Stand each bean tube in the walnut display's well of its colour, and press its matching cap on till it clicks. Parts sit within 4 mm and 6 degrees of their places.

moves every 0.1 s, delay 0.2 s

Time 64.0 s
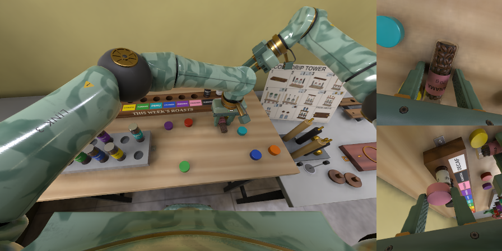C556 R551579368440580505493500400036e606546297 L537612330500600500400500493044e471536306 E500556

hold
hold
L499499498
L495495491
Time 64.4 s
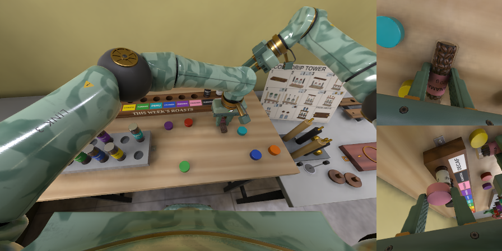C556 R551579368440580505493500400036e606546297 L537612330500600500400500493029e471536306 E500556

L490492482
L482494469
L477497460
L478500462
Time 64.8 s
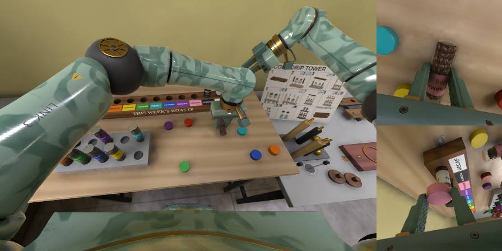C556 R551579368440580505493500400036e606546297 L533610322500600501400500493029e465530308 E500556

L483503470
L489506480
L494506488500500500515
L497503494
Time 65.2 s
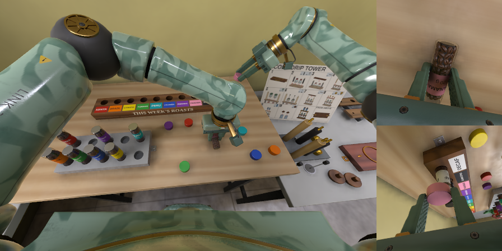C556 R551579368440580505493500400036e606546297 L525611310500600500400500493029e459526309 E500556

hold
hold
L500499500498500500500
L500499502493500500500
